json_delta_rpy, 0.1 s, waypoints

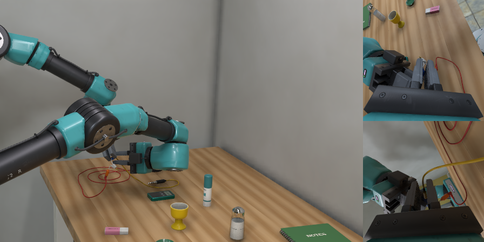R 706 27 108, -50 85 -14, -14 -24 -96, 16. L 663 14 131, -17 -76 -63, -69 55 -47, 8. Camera -213 -1309 653, 64 73 -25, 76 -65 4

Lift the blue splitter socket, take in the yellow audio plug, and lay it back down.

{"right": {"position": {"x": 11.8, "y": -13.5, "z": 2.3}, "rotation": {"roll": -0.1, "pitch": 0.0, "yaw": -0.3}}, "left": {"position": {"x": 0.5, "y": 0.5, "z": -0.3}, "rotation": {"roll": 0.0, "pitch": 0.2, "yaw": 0.0}, "grip": 0.00}}
